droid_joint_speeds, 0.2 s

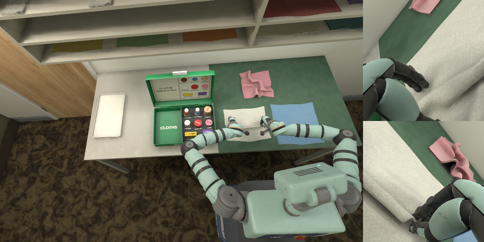R joints 80 48 -81 106 60 -81 108, 553 -94 12, 2 0 -100, 100 6 2, 0, tips 12 31 104, 19 41 105, 3 45 104. L joints 75 49 -75 106 59 -83 105, 557 105 12, 2 0 -100, -100 5 -2, 54, tips 13 -3 104, 18 -67 105, 3 -72 105. Torso joints 181. Base. Camera 94 363 1209, 40 5 -92, -3 -100 -7

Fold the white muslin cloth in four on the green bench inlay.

[0.00, 0.00, 0.00, 0.00, 0.00, 0.00, 0.00, 1.00, 0.000, 0.000, 0.000, 0.000, 0.000, 0.000, 0.000, 0.000, 0.000, 0.00, 0.00, 0.00, 0.01, 0.00, -0.01, 0.01, 0.54, 0.000, 0.000, 0.000, 0.000, 0.015, 0.000, 0.000, 0.005, 0.000, -0.001, 0.000, 0.000, 0.00]
